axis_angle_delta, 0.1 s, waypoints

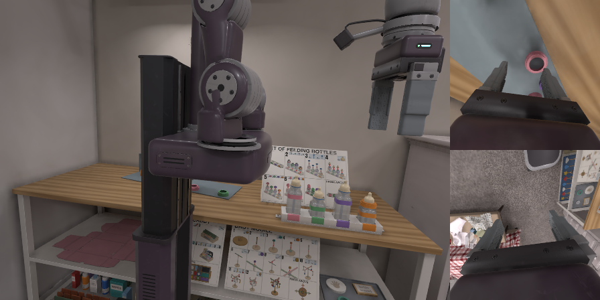R 329 -246 441, 0 0 -100, 0 100 0, 94. L -208 568 73, 0 0 -100, -82 -58 0, 70. Base. Camera 132 -676 455, -16 97 -17, 98 17 5

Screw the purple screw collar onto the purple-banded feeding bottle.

right position: 0.4 0.1 0.0; rotation: 0.75 0.64 0.20 0.1
left position: 0.2 0.0 0.0
base: -4.3 0.0 -0.1
